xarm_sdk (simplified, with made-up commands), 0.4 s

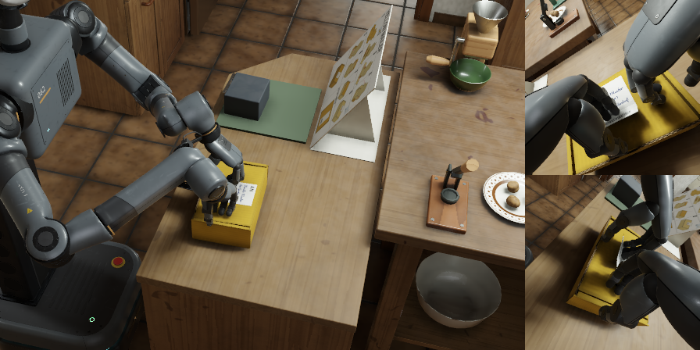R 559 -123 892, -4 -13 -99, 15 98 -13, 30, tips 17 24 124, 26 71 125, 6 70 125, -15 71 121. L 549 -16 895, -16 -12 -98, -98 -9 18, 40, tips 14 -10 124, 25 -66 124, 6 -68 125, -14 -66 121. Base. Camera 861 -1195 2179, -12 69 -72, 98 21 4
right.set_servo_cartesian([558.9, -123.3, 892.4, -172.6, -1.0, 171.4])
right.set_gripper_position(269)
right.move_thumb(17.1, 23.7, 123.9)
right.move_index(25.7, 71.5, 125.2)
right.move_middle(5.6, 69.6, 124.9)
right.move_ring(-14.7, 70.5, 121.2)
left.set_servo_cartesian([548.9, -16.2, 894.6, 169.9, -6.0, -83.8])
left.set_gripper_position(355)
left.move_thumb(13.9, -10.4, 124.2)
left.move_index(25.3, -66.4, 124.5)
left.move_middle(5.6, -67.8, 124.8)
left.move_ring(-14.3, -66.1, 121.3)
base.move(0.0, 0.0, 0.0)

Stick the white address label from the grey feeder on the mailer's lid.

right.set_servo_cartesian([558.5, -124.7, 883.5, -171.8, -1.6, 171.2])
right.set_gripper_position(298)
right.move_thumb(17.2, 23.6, 123.9)
right.move_index(25.8, 70.6, 125.1)
right.move_middle(5.6, 77.4, 126.7)
right.move_ring(-15.2, 70.7, 121.2)
left.set_servo_cartesian([549.5, -16.7, 892.1, 169.8, -6.0, -83.6])
left.set_gripper_position(425)
left.move_thumb(12.1, -1.4, 124.3)
left.move_index(25.2, -66.6, 124.5)
left.move_middle(5.6, -66.2, 124.8)
left.move_ring(-14.2, -66.1, 121.3)
